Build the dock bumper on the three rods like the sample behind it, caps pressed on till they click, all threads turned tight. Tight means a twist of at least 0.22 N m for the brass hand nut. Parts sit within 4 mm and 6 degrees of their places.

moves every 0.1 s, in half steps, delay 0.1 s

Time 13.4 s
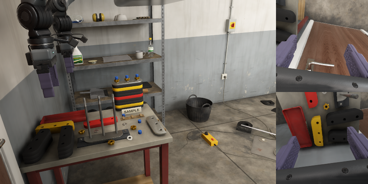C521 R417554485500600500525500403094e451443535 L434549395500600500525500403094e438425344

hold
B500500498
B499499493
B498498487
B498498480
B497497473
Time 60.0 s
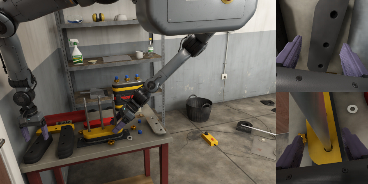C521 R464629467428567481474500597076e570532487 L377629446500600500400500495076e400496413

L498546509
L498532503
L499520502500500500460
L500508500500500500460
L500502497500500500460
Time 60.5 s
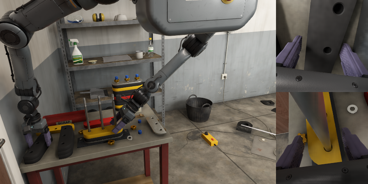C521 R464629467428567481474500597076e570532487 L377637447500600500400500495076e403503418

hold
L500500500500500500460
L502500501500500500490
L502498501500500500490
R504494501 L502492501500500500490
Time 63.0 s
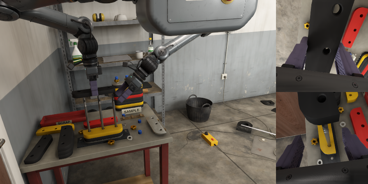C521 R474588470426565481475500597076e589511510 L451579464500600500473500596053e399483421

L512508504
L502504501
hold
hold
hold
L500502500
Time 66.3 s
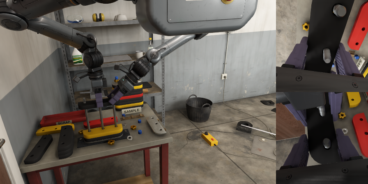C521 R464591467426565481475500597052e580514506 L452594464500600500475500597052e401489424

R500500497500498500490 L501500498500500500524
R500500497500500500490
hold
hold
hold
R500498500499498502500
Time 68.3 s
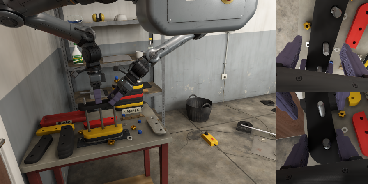C521 R464593467428567482475499597053e578514506 L449584463500600500471500596076e399485419

R497558498 L427466474500468500500
R497558498 L409492470500458500500
R497558498 L401520468500452500500
R498562499 L401544468500450500500
R497560498 L403558468500450500500
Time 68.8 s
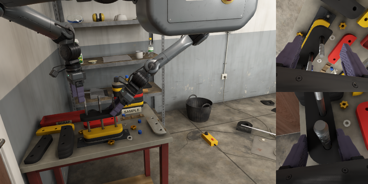C521 R464610467429568481474500597056e575522499 L425586456500600500435500576076e398479398

R497558500 L406568470500448500500
R497558500 L409574470500448500500
R498544499499502504500 L411576471502450501500
R498532499 L409578470502450501500
R498522499500500503500 L411576471500450500500e498522532
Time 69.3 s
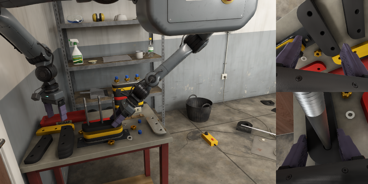C521 R464624467428567481475500597057e572529491 L400606448500600500407500536076e398481397

R497510500 L412574473500450500500
L420566479502456501500
R497498500499500502518 L436556475499464502500
L453540486499474502500
L469526491502482501500
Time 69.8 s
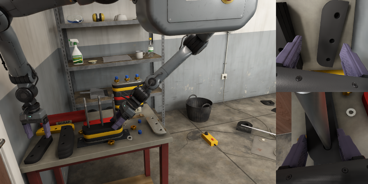C521 R464625467428567481474500597057e572530490 L380623442500600500400500499076e399490406

L484512495
hold
L502500501500500500500
hold
hold
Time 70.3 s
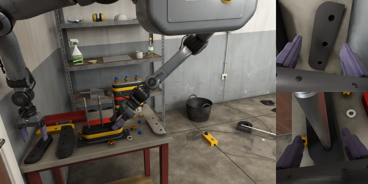C521 R464625467428566481474500597075e572530490 L378625441500600501400500495076e399491407

hold
hold
hold
R502502501
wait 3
R503492500 L498514509
R509480502 L498530516
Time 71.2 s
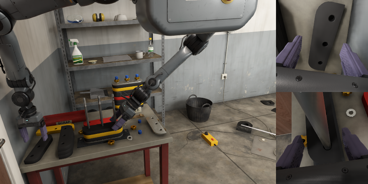C521 R464625467428566481474500597075e572530491 L378625441500600501400500495076e399492408

R515460507 L499546524500502500500
R519440508 L495558526
R525416507499500502500 L496556522500502500500
R529398508 L499546512
R525396507499500502500e540440553 L498532503
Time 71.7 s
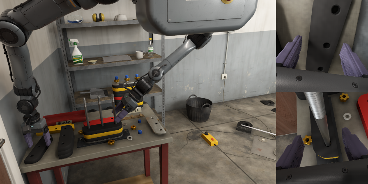C521 R469608469427566481475500597075e583520503 L377639447500600500400500496076e405505419

R519406505 L497518500
R513430503 L498506499499500502500
R509454502 L500502500499500502460
R504478501499500502500 L500500500500500500460
L498500499500500500460
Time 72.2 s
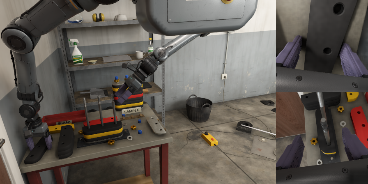C521 R474588470427565481475500597075e589510510 L377642447500600500400500496076e406507420

hold
R500500500
hold
hold
L500500500500500500460
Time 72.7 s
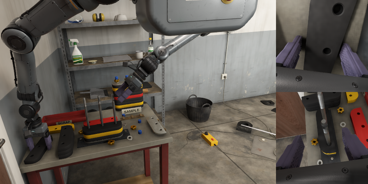C521 R474588470426565481475500597075e589511510 L377642447500600500400500496065e406508420

L500500500500500500460
L502500501500500500490
L502498501500500500490
L502492501500500500490
L500482500500500500490
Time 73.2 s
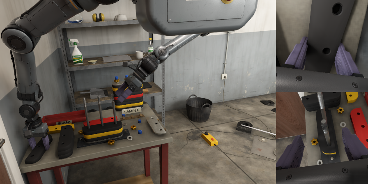C521 R474588470426565481475500597075e589511510 L377642447500600500400500496053e406507420

L504464501
L515446504e477446477
L529426508500502500500
L543412510500504500500
L551404512501512498500
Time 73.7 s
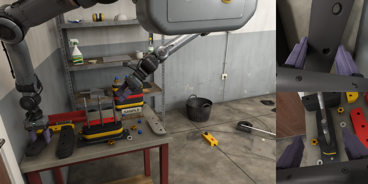C521 R474588470426565481475500597075e589510510 L382628448499600500400499497053e400492411

L559400515500522497500
L562396515498534499500
L563396516500544500500
L563396516500548500500
L563398516498552499500
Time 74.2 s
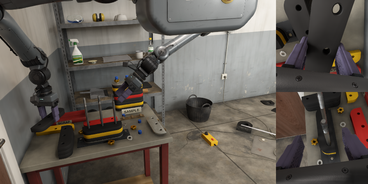C521 R474588470426565481475500597075e589510510 L399600452499600500404499527053e398479396

L565404517498554499500
L571414517498554499500
L579434519500552500500
L591458523500552500500
R500500500 L605482528498554499500
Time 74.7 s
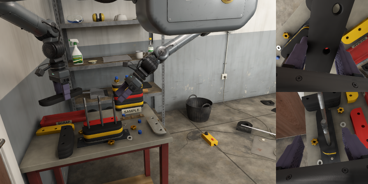C521 R474588470426565481475500597075e589510510 L419577456499600500429499570053e398476395

L610500527498552499500e493514584
L607510525501548498500e500514588
L594512522501542498500e505520585
L573516516498532499500
L551514512500522500500
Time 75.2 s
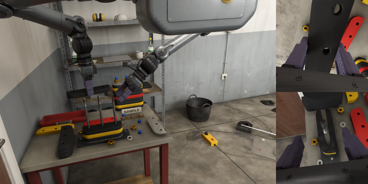C521 R474588470426565481475500597075e589511510 L447578463500600500467500594053e398482418

L525512507500512500500
L509508502
hold
L500500500
hold
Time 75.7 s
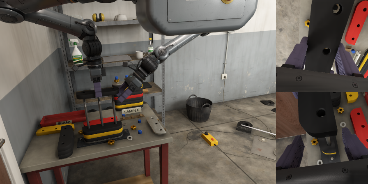C521 R474588470426565481475500597075e589511510 L452581464500600500475500597053e399483423

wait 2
L498500499500502500500
L498504499
L500508500
L499508502
L499508502
L500510500
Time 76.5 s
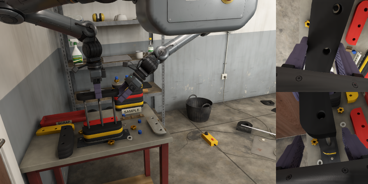C521 R474588470426565481475500597075e589511510 L452583464500600500475500597053e399484423

L500510500
L500510500
L500506500
hold
hold
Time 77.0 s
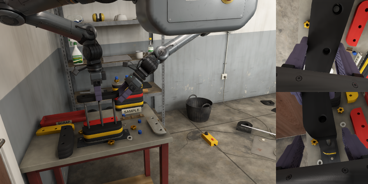C521 R474588470426565481475500597075e589511510 L452585464500600500475500597053e400485423

R494502498 L500506500
R487502497 L500516500
R479504494 L500526500
R473508492 L498532499
R469508491 L500528500
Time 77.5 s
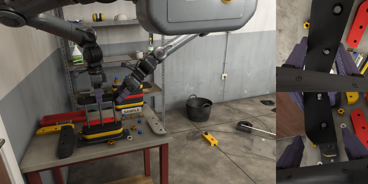C521 R471589469426565481475500597075e585512509 L452590464500600500475500597053e400488424

R471508492 L500518500
R476506494 L500508500
R485502496
R494502498
R498500499
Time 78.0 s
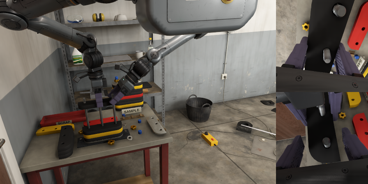C521 R464591467426565481475500597075e580513507 L452594464500600500475500597053e401489424

hold
R500500500500500500460
R500500500500500500460
R500500500500500500460
hold
R500500500500500500460
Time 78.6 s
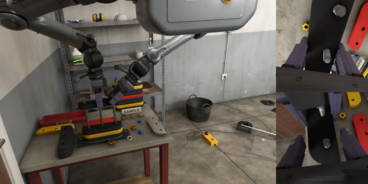C521 R464591467426565481475500597054e580513507 L452594464500600500475500597053e401489424

R500500500500500500490
R500500500500500500490 L500500500500500500524
R500500500500500500490
hold
hold
hold
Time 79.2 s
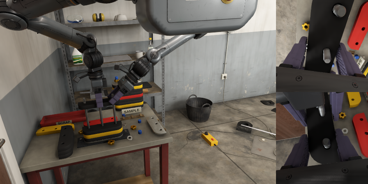C521 R464591467427565481475500597052e579513507 L452594464500600500475500597071e401489424

hold
hold
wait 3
R498496499
hold
hold
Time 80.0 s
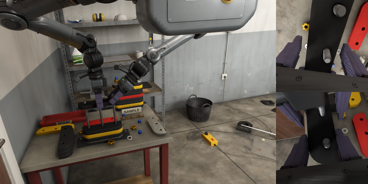C521 R464591467427565481475500597053e579513507 L452594464500600500475500597076e401489424

hold
R498500499500500500500 L500486500
R498504499501500498500 L499468502
R498514499502500497500 L493450509
R496528499501500496500 L488440521
R496544499 L480438542e497468510
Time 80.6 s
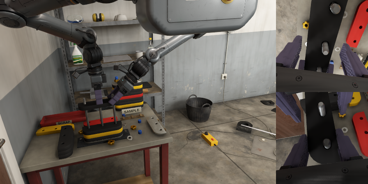C521 R464593467428567482475500597054e577514506 L451585466500600500475500597076e400485423

R496556499 L469446559
R494562498501500498500 L462474569
R496564499 L465510571
R496564499 L469548562500498500500
R496558499 L475576552
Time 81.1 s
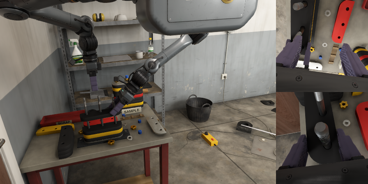C521 R464609467430569482475500597057e574522499 L443580483500600500475500597076e402483432

R496548499499500504500 L476596544
R496534499 L478606538e526542545
R496522499499500504500 L479612537
R497510500499500504500 L478608538502498501500
L483598532
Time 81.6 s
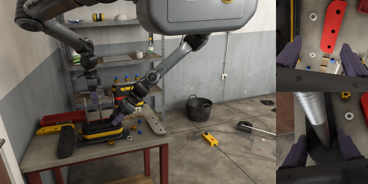C521 R464620467428567481475500597057e573527494 L438607495500600500474500597076e410496444

R497500500499500502518 L485584526
L488562519
R496496499 L493538512
L495518506
hold
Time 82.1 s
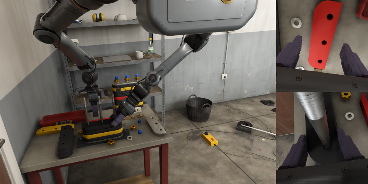C521 R464620467428566481475500597064e573527494 L435625501500600500473500596076e417505450

hold
R504502501
hold
hold
hold
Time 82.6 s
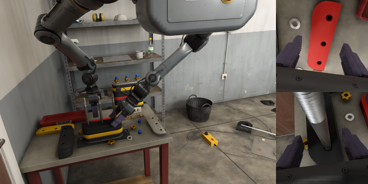C521 R464620467427566481475500597075e573527494 L435625501500600500473500596076e417505450

hold
hold
R502502501
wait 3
R503492500 L506514502
R508484503 L515530504
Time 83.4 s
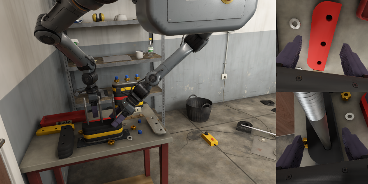C521 R464619467427566481475500597075e574527494 L435626501500600500473500596076e417506450

R516468505 L525546507
R519450505 L525558507e540534526
R524428506 L521556506
R527412508500500503500 L512546504
R527410508 L504532501
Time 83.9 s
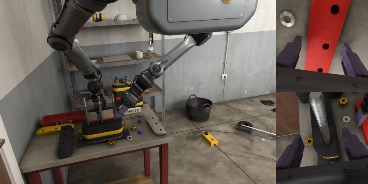C521 R470603469427566481475500597075e582518504 L441640503500600500473500596076e427514455

R522418507499500502500 L500518500
R515438504 L497508500500498500500
R509460502 L498502499500498500460
R503480500 L501500498500500500460
R500494500 L500500500500500500460
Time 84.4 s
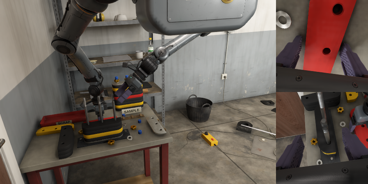C521 R474588470426565481475500597075e589510510 L441642503500600500473500596070e429516456

L499500502500500500460
L500500500500500500460
L500500500500500500490
L500498500500500500490
L500490500500500500490
L500478500
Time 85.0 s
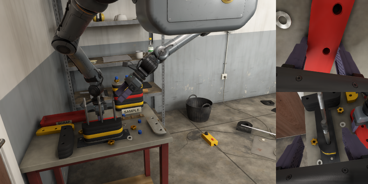C521 R474588470426565481475500597075e589510510 L441642503500600500473500596053e428516456

L498456499
L501434496
L501408493
L503388490
L503374487500502500500e448428472
